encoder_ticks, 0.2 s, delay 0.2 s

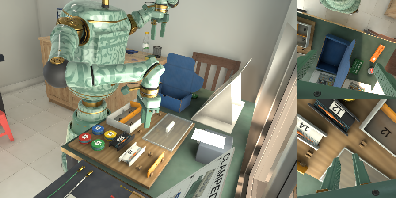R joints 78 55 -70 102 117 -115 37, 498 -296 88, -1 1 -100, -72 69 1, 24. L joints 141 40 -93 125 -88 112 -132, 330 138 337, 0 0 -100, 0 100 0, 110. Torso joints 273. Camera 765 -920 519, -35 83 -44, 90 43 10
2934,2668,1249,3206,3376,737,2466,24,3651,2508,992,3470,1050,3322,544,110,273

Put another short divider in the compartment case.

2915,2640,1331,2969,3344,717,2004,27,3651,2508,991,3470,1050,3322,544,110,273
